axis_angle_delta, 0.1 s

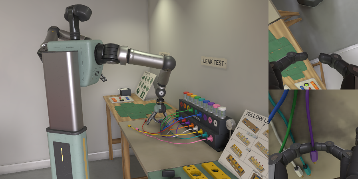R 440 -421 15, -3 4 -100, -33 94 5, 1, tips 0 -11 127, 23 89 140, 0 8 129, -23 90 139. L 433 120 318, 0 0 -100, -10 100 0, 20, tips 0 20 129, 23 -103 129, 0 -18 131, -23 -102 129. Base. Camera -1258 -883 628, 91 35 -20, 35 -94 -4

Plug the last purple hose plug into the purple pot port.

right position: 0.0 0.1 2.4; gripper: 0.0; thumb: 0.0 0.5 -0.2; index: 0.0 -0.5 0.3; middle: 0.0 -0.9 -0.5; ring: 0.0 -0.4 0.2
left position: 0.0 0.0 0.0; rotation: -0.84 -0.53 0.14 0.1; gripper: 2.0; thumb: 0.0 0.0 0.0; index: 0.0 0.0 0.0; middle: 0.0 -0.1 0.0; ring: 0.0 0.0 0.0
base: 0.0 0.0 0.0
